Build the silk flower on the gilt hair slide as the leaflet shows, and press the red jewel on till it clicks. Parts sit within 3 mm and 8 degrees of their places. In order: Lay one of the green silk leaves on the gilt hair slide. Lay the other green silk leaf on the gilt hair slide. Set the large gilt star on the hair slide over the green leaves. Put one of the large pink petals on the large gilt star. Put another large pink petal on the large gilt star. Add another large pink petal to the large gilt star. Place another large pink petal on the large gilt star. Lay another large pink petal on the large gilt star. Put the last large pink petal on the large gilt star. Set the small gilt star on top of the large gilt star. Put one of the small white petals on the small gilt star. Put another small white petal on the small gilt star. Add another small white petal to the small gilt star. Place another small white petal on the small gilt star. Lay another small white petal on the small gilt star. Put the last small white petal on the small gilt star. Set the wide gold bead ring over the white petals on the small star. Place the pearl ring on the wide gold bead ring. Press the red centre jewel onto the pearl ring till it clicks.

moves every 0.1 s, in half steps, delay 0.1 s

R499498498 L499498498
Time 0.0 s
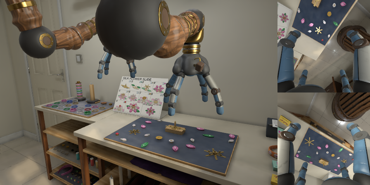C512 R546546418500600500431500572195t500390679i609500679m500609679r391500679e500487325 L473525495500600500569500428195t500610679i610500679m500390679r390500679e418487412

Ri503500499r497500499
Ri513500494r487500494
Ri523500489r477500489 L500498496
Ri526500486r474500486
Ri522500486r478500486
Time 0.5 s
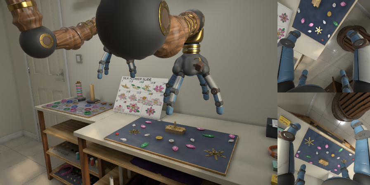C512 R546546418500600500431500572195t500390679i625500672m500609679r375500672e500487325 L473525494500600500569500428195t500610679i610500679m500390679r390500679e418487412

Ri516500488r484500488
hold
hold
R500498496500502500500t500501500 L499496498502500499500
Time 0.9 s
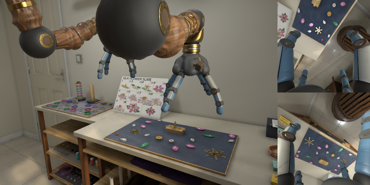C512 R546546418500600500431500572195t500390679i645500659m500609679r355500659e500487325 L473524494500600500569500428195t500610679i610500679m500390679r390500679e418487412

R497494490500516500500t500506500m500494500 L497492499506500494500
R493490484500532500500t500511500m500489500 L495486499510500489500
R487486475500550500500t500512500m500489500 L493478497514500485500
R486482469500562500500t500509500m500489500 L492472498519500482500
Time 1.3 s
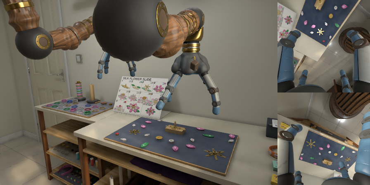C512 R545545416500600500445500583183t500399679i646500658m500601679r354500658e499488324 L473522495506600505569500428195t500610679i610500679m500390679r390500679e416488410

R486480469500566500500t500506500m500489500 L490472499520500479500
R486482469500568500500t500505500m500489500 L493474500520500479500
R487482470500568500500t500505500m500489500 L496478500516500484500
R487482470500566500500t500507500m500489500 L497484499512500488500
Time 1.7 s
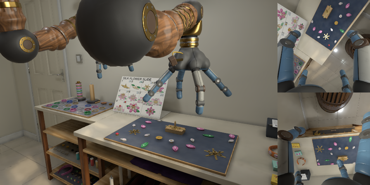C512 R542540409500600500495500600161t500408679i646500658m500588679r354500658e495489319 L472516496521596520569500428195t500610679i610500679m500390679r390500679e408490401

R487482470500566500500t500507500m500489500 L497490499508500493500
R486482469498566501500t500508500m500489500
R486482469498566501500t500508500m500489500
R486480469500566500500t500508500m500489500
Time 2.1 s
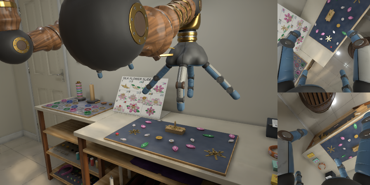C512 R539536403500600500546500589139t500416679i646500658m500575679r354500658e491490314 L471515496525594524569500428195t500610679i610500679m500390679r390500679e406490397

R484482470500566500500t500508500m500488500
R484482470501566502500t500508500m500488500
R486482469499566503500t500508500m500488500
R486480469498568501500t500509500m500487500
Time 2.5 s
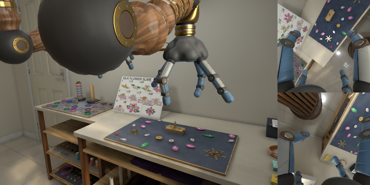C512 R535532396500600500588500548113t500428679i646500658m500560679r354500658e487491308 L471515496525594524569500428195t500610679i610500679m500390679r390500679e406490397

R484480470500568500500t500511500m500487500
R485484471500562500500t500512500m500487500
R492490482500540500500t500512500m500487500 L499498498
R497494490498516501500t500513500m500487500
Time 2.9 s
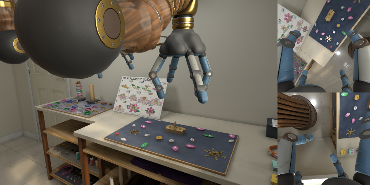C512 R532528391500600500600500506084t500441679i646500658m500545679r354500658e484491304 L471515496525594524569500428195t500610679i610500679m500390679r390500679e406490397

R499496494498508501500t500513500m500487500
R500498496500506500500t500513499m500487499
R497498495500506500500t500513499m500486499
R497496495500508500500t500513500m500494500
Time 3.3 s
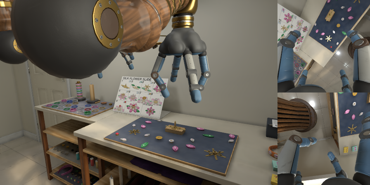C512 R532528390500600500600500500057t500456679i646500658m500532679r354500658e484491304 L472515496525594524569500428195t500610679i610500679m500390679r390500679e406490397

R499496494500508500500t500511500m500495500
R498496492500506500500t500511500m500496500
R497498495500506500500t500509500m500499500
R497498495500508500500t500507497i498500502m500486494r502500502
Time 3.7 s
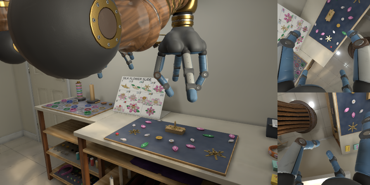C512 R532527389500600500600500495035t500470679i646500658m500525679r354500658e484491303 L471515496525594524569500428195t500610679i610500679m500390679r390500679e406490397

R499496494500508500500t500501500i500500499m500499500r500500499
R499496494500506500500t500502499m500497499
R497498495500508500500t500512495i498500502m500486492r502500502
R497498495500508500500t500500501i503500497m500503501r497500497
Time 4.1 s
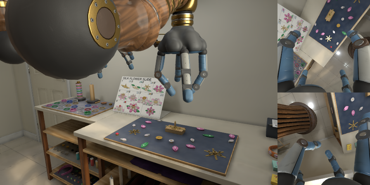C512 R532527389500600500599500488022t500477677i641500662m500518676r359500662e483491303 L471515496525594524569500428195t500610679i610500679m500390679r390500679e406490397

R498498492500508500500t500501500i504500496m500499499r496500496e490500503
R498500492500506500500t500506497i501500499m500491495r499500499e484500505
R499498494502508499500t500499500i504500496m500502501r496500496e484500507
R497496495502508499500t500506497i502500498m500492496r498500498e485500509
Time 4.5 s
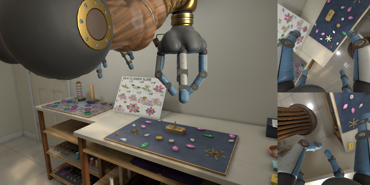C512 R531527388500600500598500482008t500483674i641500662m500511672r359500662e480491303 L471515496525594524569500428195t500610679i610500679m500390679r390500679e406490397

R496498493500506500500t500494504i505500496m500513506r495500496e485498509
R497500490498506501500m500510505e483498510
R498500492500506500500e479498512
R497498495500506500500i505500496r495500496e479498515
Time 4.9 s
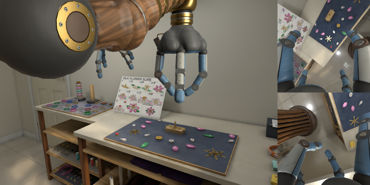C512 R531527386500600499597500478023t500478678i643500661m500521678r357500661e477490304 L471515496525594524569500428195t500610679i610500679m500390679r390500679e406490397

R497494499500506500500e481498518
R500494500502506499500i502500498r498500498e482498517
R499496498502506499500e487498510
R497496495500506500500e492498507
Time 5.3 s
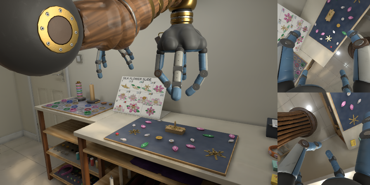C512 R531526387500600500596500473027t500477678i646500658m500523679r354500658e472490308 L471515496525594524569500428195t500610679i610500679m500390679r390500679e406490397

R499498494499506498500e494498506
R499498494500506500500e494498506
R497498495500506500500e494498506
R497498495500506500500e493500504
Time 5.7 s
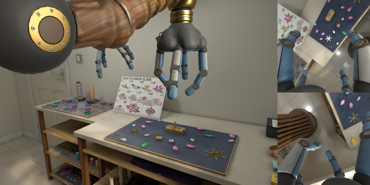C512 R530525386500600500595500468027t500477678i646500658m500523679r354500658e469489309 L471515496525594524569500428195t500610679i610500679m500390679r390500679e406490397

R499498494500506500500e495500503
R499496494500506500500e495500503
R500496496500506500500
R500498496502506499500
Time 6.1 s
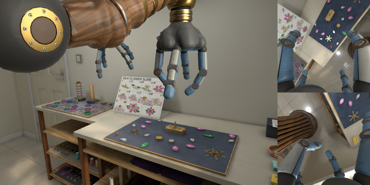C512 R530525385500600500593500464027t500477678i646500658m500523679r354500658e467489310 L471515496525594524569500428195t500610679i610500679m500390679r390500679e406490397

R499498494502506499500
R497498495500506500500
R497498495500506500500e497498507
R497498495500506500500e492498507
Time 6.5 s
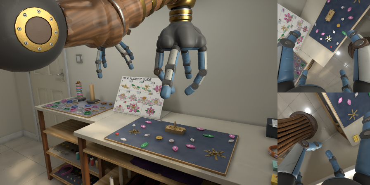C512 R530525385500600500591500459027t500477678i646500658m500523679r354500658e465489311 L471515496525594524569500428195t500610679i610500679m500390679r390500679e406490397

R499496494500506500500e496500505
R499496494500504500500e499500503
R496494489500520500500e482496508
R489488478500546500500e457488518
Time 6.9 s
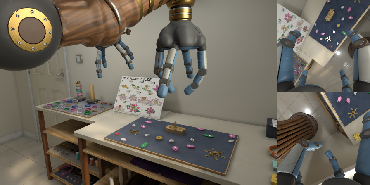C512 R530524384500600500589500454027t500477678i646500658m500523679r354500658e464488311 L471515496525594524569500428195t500610679i610500679m500390679r390500679e406490397

R486484473500556500500
R488486477499548498500
R493492484499530498500
R498496492
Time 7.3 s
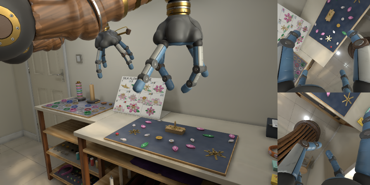C512 R527521380500600500565500424027t500477678i646500658m500523679r354500658e452485315 L471515496525594524569500428195t500610679i610500679m500390679r390500679e406490397

R501500497500502500500
R502500496
hold
hold
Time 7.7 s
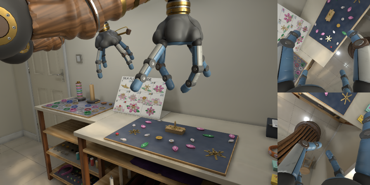C512 R527521380500600500564500423027t500477678i646500658m500523679r354500658e452485315 L472515496525594524569500428195t500610679i610500679m500390679r390500679e406490397

hold
R497498495 L499496494
L499496494
R499498494
hold
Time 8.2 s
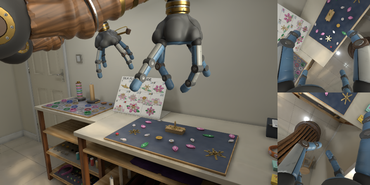C512 R527521379500600500564500423027t500477678i646500658m500523679r354500658e452485315 L471514496525594524569500428195t500610679i610500679m500390679r390500679e406490397

hold
R501500497
B503504502
B510512508
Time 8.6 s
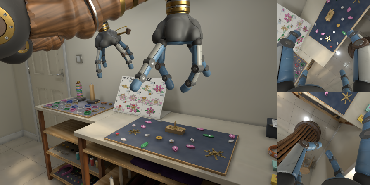C512 R527521379500600500564500423027t500477678i646500658m500523679r354500658e452485315 L471514496525594524569500428195t500610679i610500679m500390679r390500679e406490397

B518521514
B525530519
B531538524
B536543528
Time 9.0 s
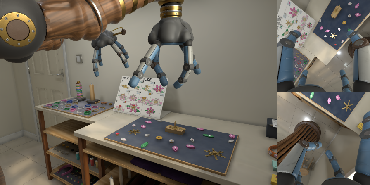C512 R523521401500600501569501427027t500477678i646500658m500523679r354500658e451485334 L460514515523594526574501432195t500610679i610500679m500390679r390500679e400490413

B539546530
B539548530
B538547530
R497498493500500500500 B536544528
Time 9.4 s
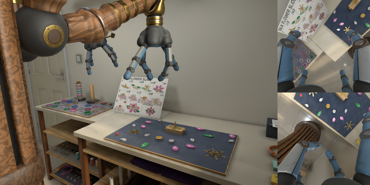C512 R514521434500600500574500433027t500477678i646500658m500523679r354500658e449485356 L443515542521594527579500438195t500610679i610500679m500390679r390500679e393490431

L499496492 B532539525
R502498493 B527532521
B521524517
B513516511
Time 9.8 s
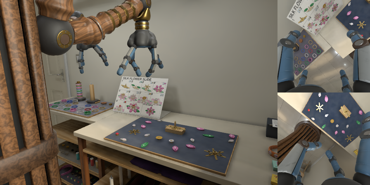C512 R503521463500600499579500439027t500477678i646500658m500523679r354500658e444485384 L423515565519594528583500445195t500610679i610500679m500390679r390500679e381490453

hold
hold
hold
hold
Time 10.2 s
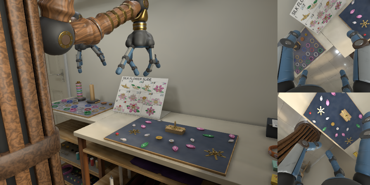C512 R503521464500600500580500440027t500477678i646500658m500523679r354500658e443485386 L422514565519594529584500445195t500610679i610500679m500390679r390500679e380490454

hold
hold
hold
hold
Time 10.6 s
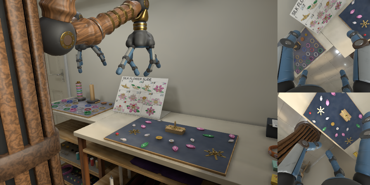C512 R503521465500600500580500440027t500477678i646500658m500523679r354500658e444485386 L422515566519594529584500446195t500610679i610500679m500390679r390500679e381490455

hold
hold
hold
R501504497 L501504497
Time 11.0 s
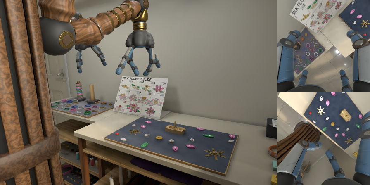C512 R503521465500600500580500440027t500477678i646500658m500523679r354500658e444485386 L422514566519594529584500445195t500610679i610500679m500390679r390500679e380490455

R500514500e505514503 L500512500e501512504
R499522498e505528503 L500520500e502526506
R501528497e505536503 L501528497e501534504
R501536497e503538501 L501536496e501536502
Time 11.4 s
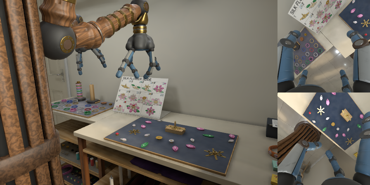C512 R503525465500600500580500440027t500477678i646500658m500523679r354500658e444488386 L422518566519594529584500445195t500610679i610500679m500390679r390500679e380493455

R501546496e500540500 L501544496e500540500
R499552496e497540499 L501550496e499542498
R499546496e502540499 L499544496e500540500
R501538496e504540501 L499536498e501540502
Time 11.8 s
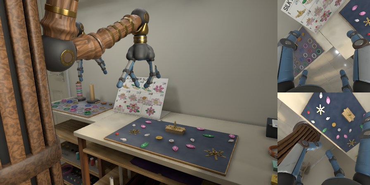C512 R503537465500600500580500440027t500477678i646500658m500523679r354500658e443499386 L422530566518594528584500445195t500610679i610500679m500390679r390500679e380504454

R501536497e505540503 L501534497e501540504
R499538498e503540501 L501538497e501540504
R499540498e503540501 L501540497e501540502
R501538496e503540501 L501536497e501540502
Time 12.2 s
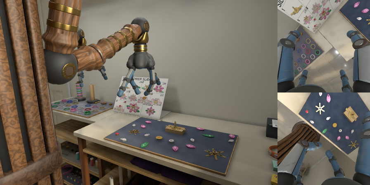C512 R503546465500600500580500440027t500477678i646500658m500523679r354500658e443508386 L422539566519594529584500445195t500610679i610500679m500390679r390500679e380513454

R501536496e505542503 L499534498e501540504
R501538497e504542501 L499536498e501540504
R501542497e503540501 L501540496e501540502
R499540498e503540501 L501538496e501540502
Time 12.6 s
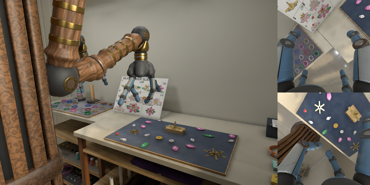C512 R503555465500600500580500440027t500477678i646500658m500523679r354500658e443517386 L422548566519594529584500445195t500610679i610500679m500390679r390500679e380522454

R499540498e503542501 L499538498e501540502
R501538497e504542501 L501536497e503540503
R501538496e504542501 L501538497e503540501
R501538496e503540501 L499538498e501540502
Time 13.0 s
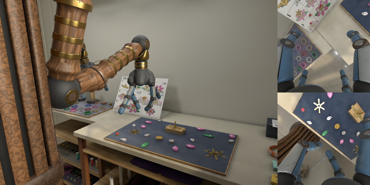C512 R503564465500600500580500440027t500477678i646500658m500523679r354500658e443526386 L422557566519594529584500446195t500610679i610500679m500390679r390500679e380531454

R499538498e503540501 L499538496e501540502
R499538498e505540503 L501536497e501540502
R501540497e503540501 L501538497e501540502
R501538497e503540501 L501538497e501540502
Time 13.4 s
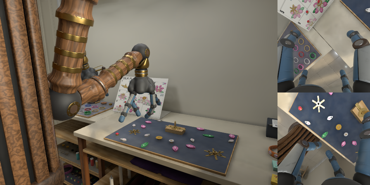C512 R503571465500600500580500440027t500477678i646500658m500523679r354500658e443533386 L422565566519594529584500445195t500610679i610500679m500390679r390500679e380538454

R499538498e503540501 L499538498e501540502
R499538498e504540501 L499534498e501540504
R501536496e504542501 L501534497e501540504
R501532496e505542503 L501532497e503540503
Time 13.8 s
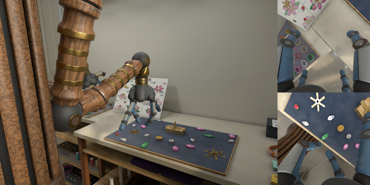C512 R503580465500600500580500440027t500477678i646500658m500523679r354500658e443541386 L422574566519594529584500445195t500610679i610500679m500390679r390500679e380547454

R501526497e508540504 L501524496e504536505
R501516497e508526504 L499514496e502524506
hold
hold
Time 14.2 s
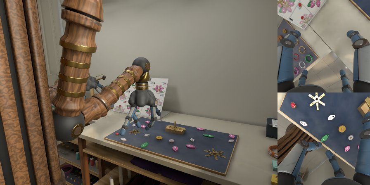C512 R503585465500600500580500440027t500477678i646500658m500523679r354500658e444549386 L422578566519594529584500445195t500610679i610500679m500390679r390500679e380555455

R502514499
R503528501
R503542501
R504552501
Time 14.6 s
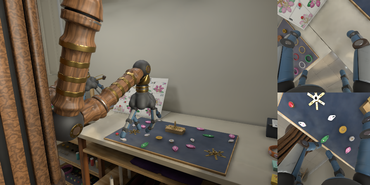C512 R503591465500600500580500440027t500477678i646500658m500523679r354500658e443549386 L422579566519594529584500445195t500610679i610500679m500390679r390500679e380554455

R501546497 L501500497
R499532498
R499516498
hold
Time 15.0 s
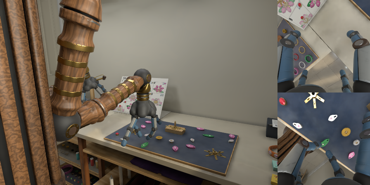C512 R503598466500600500580500440027t500477678i646500658m500523679r354500658e441548385 L422579566519594529584500445195t500610679i610500679m500390679r390500679e380554455

hold
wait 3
R500500500
hold
hold
